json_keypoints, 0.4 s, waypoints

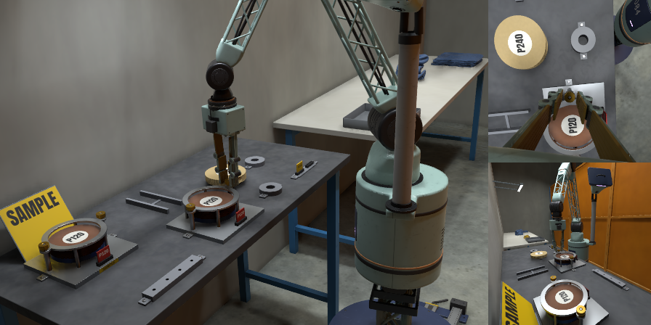R 522 217 956, 0 0 -100, -90 43 1, 38. Base. Camera -128 1652 1619, 36 -86 -36, -93 -36 -6
{"arm": {"points": [522.4, 216.5, 1075.6, 548.0, 204.4, 955.5, 495.8, 229.5, 955.8]}, "base": [0.0, 0.0, 0.000]}

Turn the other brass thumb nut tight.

{"arm": {"points": [522.3, 217.0, 1076.2, 549.9, 223.8, 956.0, 493.5, 210.5, 956.3]}}
